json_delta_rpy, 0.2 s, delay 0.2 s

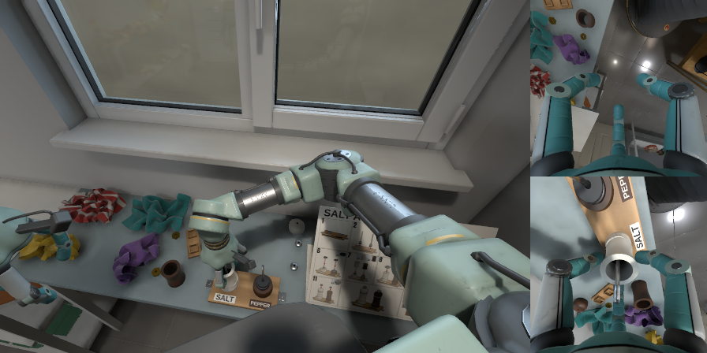R 418 -32 110, 0 -1 -100, -15 99 -1, 51, tips 0 -33 146, 31 17 146, -29 17 147. L 374 240 380, 1 0 -100, -92 -40 0, 60, tips 0 38 147, 33 -19 147, -33 -19 146. Base. Head -21 44. Camera 103 -28 751, 67 -26 -70, -36 -93 0

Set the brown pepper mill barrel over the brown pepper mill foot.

{"right": {"position": {"x": 13.8, "y": 27.3, "z": 8.3}, "grip": 0.54, "index": {"index_x": -1.0, "index_y": -0.6, "index_z": 0.0}}, "left": {"position": {"x": -0.1, "y": -0.4, "z": 0.1}}}
